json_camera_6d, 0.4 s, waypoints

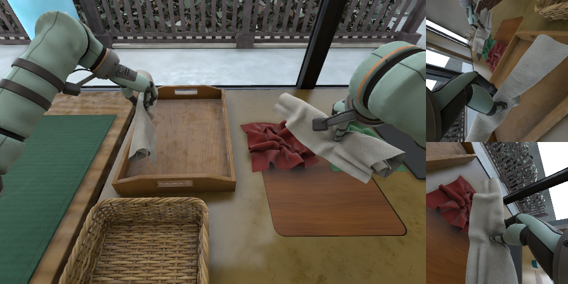R 259 -6 424, 26 72 65, 17 -69 70, 0, tips 18 45 103, 17 60 105, 4 41 107. L -172 -92 531, 0 51 86, -100 2 -1, 1, tips 12 -27 105, 19 -39 105, 4 -41 105. Base. Head 0 24. Camera 436, 0 -71 -70
{"right": {"position": [0.259, -0.006, 0.424], "rotation": [-0.952, 0.071, 0.299, 0.169, -0.692, 0.702], "gripper": 0.000, "thumb": [0.018, 0.045, 0.103], "index": [0.017, 0.060, 0.105], "middle": [0.004, 0.041, 0.107]}, "left": {"position": [-0.172, -0.092, 0.531], "rotation": [0.021, 0.862, -0.506, -1.000, 0.016, -0.015], "gripper": 0.001, "thumb": [0.012, -0.027, 0.105], "index": [0.019, -0.039, 0.105], "middle": [0.004, -0.041, 0.105]}, "base": [0.000, 0.000, 0.000], "head": [0.000, 0.421]}

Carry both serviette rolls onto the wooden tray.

{"right": {"position": [0.259, -0.006, 0.423], "rotation": [-0.954, 0.077, 0.291, 0.159, -0.693, 0.703], "gripper": 0.000, "thumb": [0.014, 0.053, 0.100], "index": [0.017, 0.057, 0.104], "middle": [0.004, 0.033, 0.103]}, "left": {"position": [-0.176, -0.094, 0.540], "rotation": [-0.030, 0.861, -0.507, -1.000, -0.021, 0.022], "gripper": 0.000, "thumb": [0.014, -0.041, 0.100], "index": [0.017, -0.031, 0.100], "middle": [0.004, -0.037, 0.104]}, "base": [0.000, 0.000, 0.000], "head": [0.000, 0.421]}
